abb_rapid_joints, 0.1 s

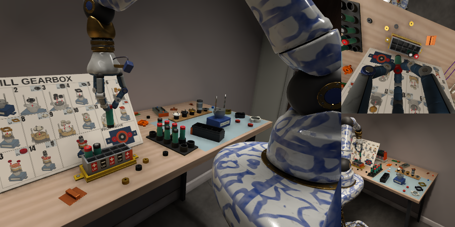R joints -41 29 -1 86 0 64 -47, 449 321 190, 1 -1 -100, 5 100 -1, 15, tips 0 -16 146, 13 7 146, -14 8 146. Torso joints 592. Base. Camera -84 436 332, 81 -50 -30, -52 -85 2
MoveAbsJ [-40.6,29.2,-1.1,86.4,-0.2,64.2,-47.1], vmax, fine, tool0;
g_MoveTo 15.0;
Set_thumb [0.0,-15.7,145.5];
Set_index [13.0,7.3,145.7];
Set_middle [-13.9,7.6,145.6];
Set_torso [591.9];
Set_base [0.0,0.0,0.0];

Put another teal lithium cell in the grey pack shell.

MoveAbsJ [-42.1,31.3,0.1,87.0,-0.3,61.5,-46.5], vmax, fine, tool0;
g_MoveTo 0.2;
Set_thumb [0.0,-1.6,138.5];
Set_index [-5.8,-3.7,134.6];
Set_middle [4.9,-2.5,134.7];
Set_base [-0.2,0.1,0.0];
